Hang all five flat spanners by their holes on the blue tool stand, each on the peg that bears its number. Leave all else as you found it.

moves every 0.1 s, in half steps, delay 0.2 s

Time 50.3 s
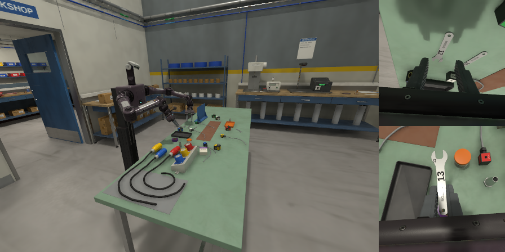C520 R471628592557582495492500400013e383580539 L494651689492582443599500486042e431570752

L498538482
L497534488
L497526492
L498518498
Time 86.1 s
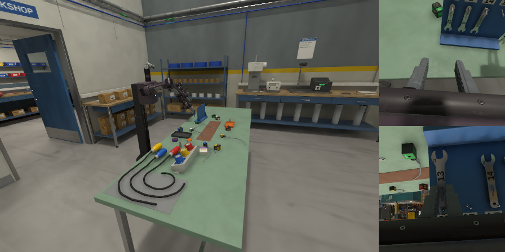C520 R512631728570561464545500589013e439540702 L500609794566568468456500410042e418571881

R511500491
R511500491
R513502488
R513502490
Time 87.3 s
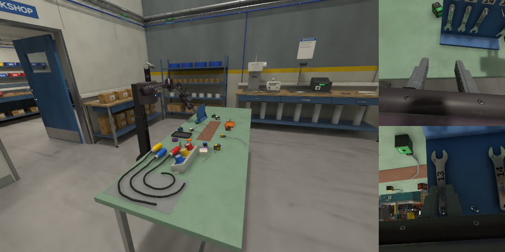C520 R518632725570561464545500589013e440541701 L500609794566568468456500410042e418571881

hold
hold
hold
hold
hold
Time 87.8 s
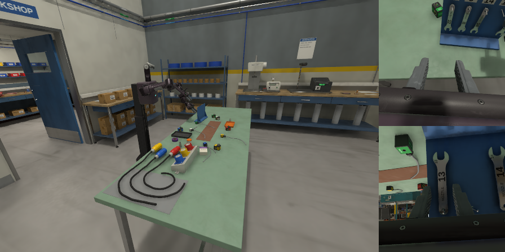C520 R518632725570561464545500589034e440541701 L500609794566568468456500410042e418571881

R496498498
R488498503
R479494508
R467492514
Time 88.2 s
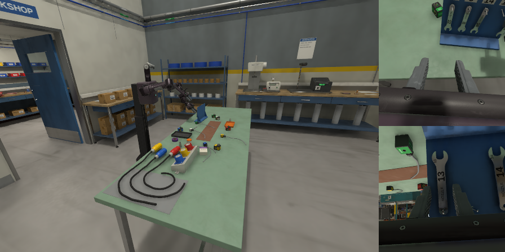C520 R517632725570561464545500589034e439541701 L500609794566568468456500410042e418571881

R455490511502500500508
R446488486514506500500
R443486456532512498500
R458492432554522498500
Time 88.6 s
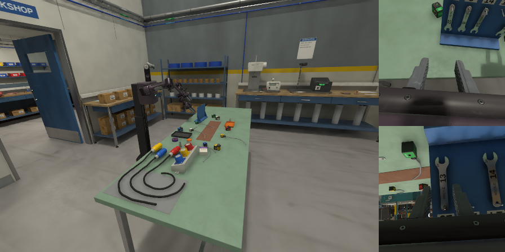C520 R508630726570563466547496588034e438538697 L500609795566568468456500410042e418571881

R478498418570530500500
R494504414575536505500
R501504417576538509500
R505506421574540514500
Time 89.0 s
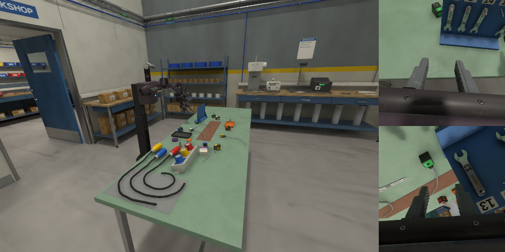C520 R503630708563577487566456560042e426537666 L500609794566568468456500410042e418571881

R507508421573542518500
R507514421569542522500
R509516420565544527500
R509520420562546533500
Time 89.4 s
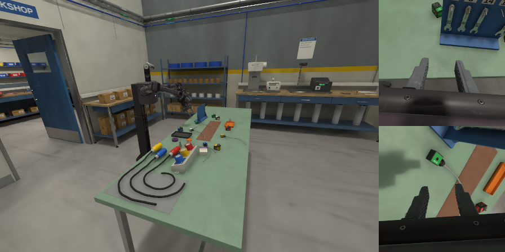C520 R505632693552585510583447514042e410545647 L500609794566568468456500410042e417571881

R509524424561546537500
R510532428555544540500
R509540435549542541500
R508546449536532532500
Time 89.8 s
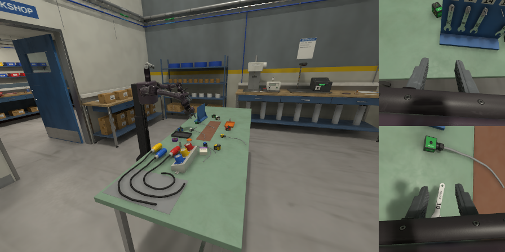C520 R508639674534587537590482460042e410553645 L500609794566568468456500410042e418571881

R506548463520518520500
R502542480509508509500
R497530492
R496514498
